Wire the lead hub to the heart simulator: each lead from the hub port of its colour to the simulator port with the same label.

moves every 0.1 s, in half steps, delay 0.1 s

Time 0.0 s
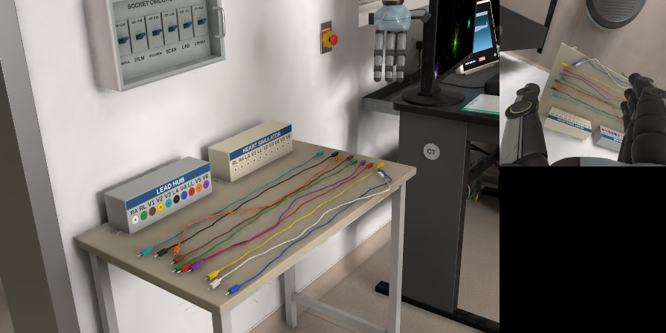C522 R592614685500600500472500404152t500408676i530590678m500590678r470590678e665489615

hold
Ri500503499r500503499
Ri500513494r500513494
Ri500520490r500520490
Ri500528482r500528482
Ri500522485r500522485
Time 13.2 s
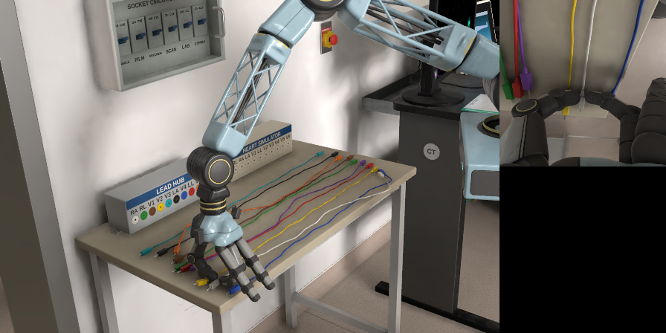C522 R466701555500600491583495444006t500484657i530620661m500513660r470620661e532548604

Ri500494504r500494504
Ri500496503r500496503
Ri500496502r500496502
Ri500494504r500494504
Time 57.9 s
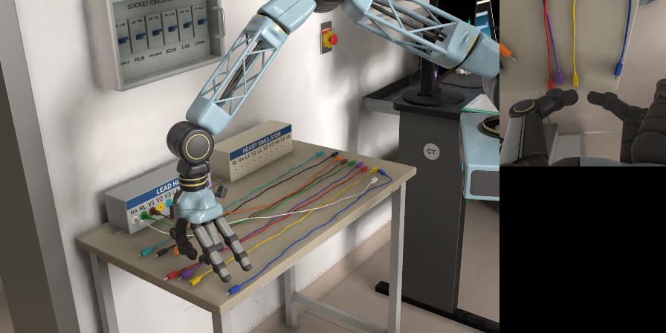C522 R456688556498600493573497432014t500480658i530625657m500518660r470622659e535543602

R496548515507486510500
R499542510
R501534504502496503500
R499526503
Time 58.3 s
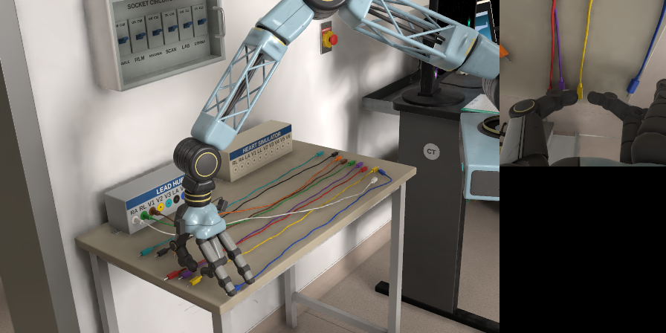C522 R455697558493600496578503438014t500480658i530625657m500518660r470622659e533546600

R500516500
R505510497
R510504493
R517500489498500497500
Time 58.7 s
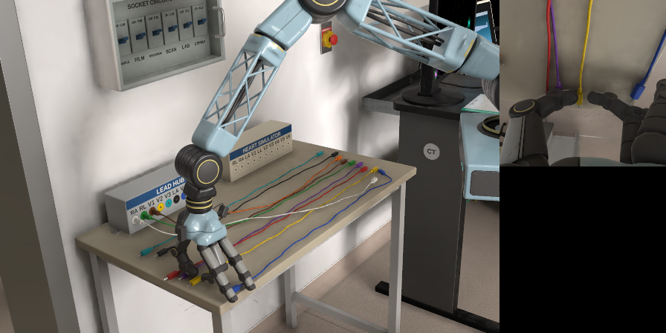C522 R456700558493600496579504438014t500480658i530625657m500518660r470622659e532548599

R519500485494500492500
R519502485491500490500
R515502490492500491500e495512518
R507504496494500494500
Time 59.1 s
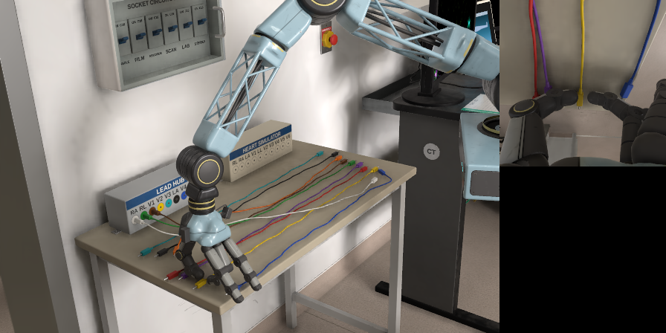C522 R459701555498600492579497438014t500480658i530625657m500518660r470622659e531549601

R497506502
R494508506
hold
hold
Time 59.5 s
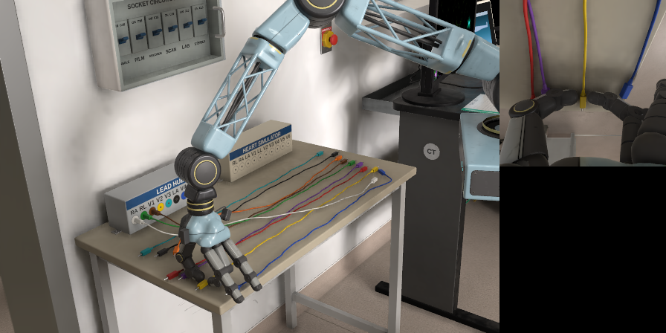C522 R459702555499600491578495438014t500480658i530625657m500518660r470622659e530551603

Rt500502500m500498500r500503497
Rt500505500m500495500
hold
Rt500504500m500495500r500503497
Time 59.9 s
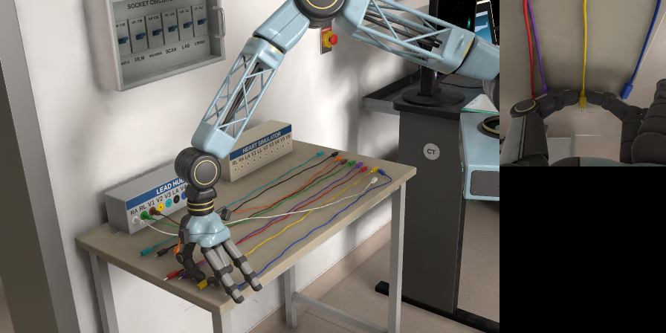C522 R459702555499600491578495438009t500482658i530625657m500515660r470621660e530551603

Rt500500499m500498499
Rt500502498i500496503m500495497r500501499
Rt500504497i500493506m500492495r500497502
Rt500505497i500493506m500491495r500494505
Rt500506497i500492506r500493506
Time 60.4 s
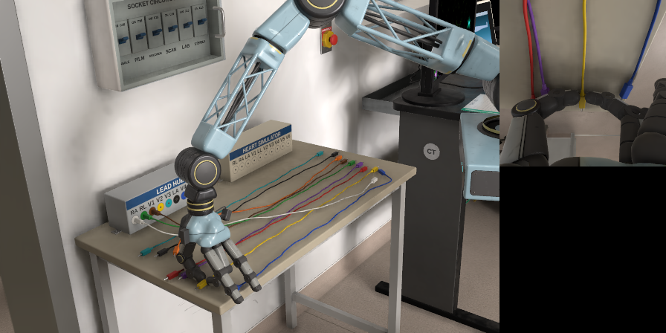C522 R459702555499600491578495438006t500484657i530620660m500513659r470617664e530551603

Ri500492506r500495504
Ri500492506r500495503
Ri500492505m500491496r500496503
Ri500492505r500496502
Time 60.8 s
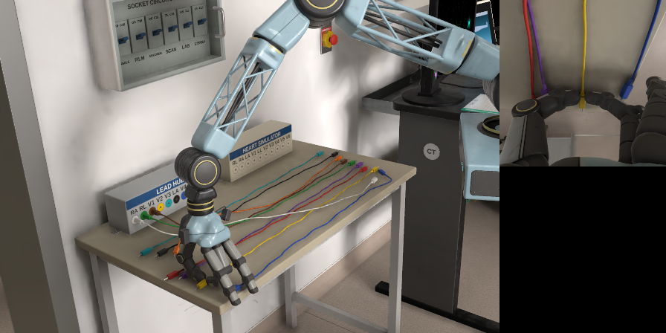C522 R459702555499600491578495438006t500484657i530611667m500513659r470610669e530551603

Ri500492505r500496503
R500496500t500509495i500492505m500486492r500500499
R500488500t500513493i500493504m500480488r500504497
R499476503m500479487r500504497
